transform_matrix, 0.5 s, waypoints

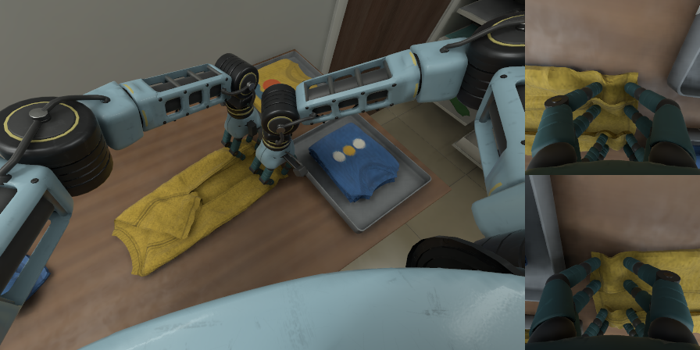R 411 -120 18, 3 1 -100, -42 91 -1, 29, tips 18 -23 131, 19 22 130, -19 24 131, -19 -25 131. L 504 -69 18, -3 -2 -100, 41 -91 0, 28, tips 19 24 130, 19 -21 130, -19 -25 131, -19 25 131. Base. Head -14 60. Camera 116 -17 542, 48 -12 -87, -25 -97 0
right matrix: -0.906 -0.423 0.034 0.411 -0.423 0.906 0.008 -0.120 -0.034 -0.007 -0.999 0.018; gripper: 0.029; thumb: 0.018 -0.023 0.131; index: 0.019 0.022 0.130; middle: -0.019 0.024 0.131; ring: -0.019 -0.025 0.131
left matrix: 0.909 0.415 -0.034 0.504 0.415 -0.910 -0.017 -0.069 -0.038 0.001 -0.999 0.018; gripper: 0.028; thumb: 0.019 0.024 0.130; index: 0.019 -0.021 0.130; middle: -0.019 -0.025 0.131; ring: -0.019 0.025 0.131
base: 0.000 0.000 0.000
head: -0.250 1.049

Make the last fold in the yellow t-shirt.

right matrix: -0.906 -0.422 0.033 0.411 -0.422 0.906 0.009 -0.121 -0.034 -0.006 -0.999 0.015; gripper: 0.000; thumb: 0.018 -0.006 0.125; index: 0.019 -0.002 0.121; middle: -0.019 -0.001 0.121; ring: -0.019 0.001 0.121
left matrix: 0.909 0.415 -0.039 0.504 0.414 -0.910 -0.016 -0.069 -0.042 -0.002 -0.999 0.015; gripper: 0.000; thumb: 0.019 0.007 0.123; index: 0.019 0.004 0.119; middle: -0.019 0.003 0.119; ring: -0.019 -0.004 0.119
head: -0.253 1.048
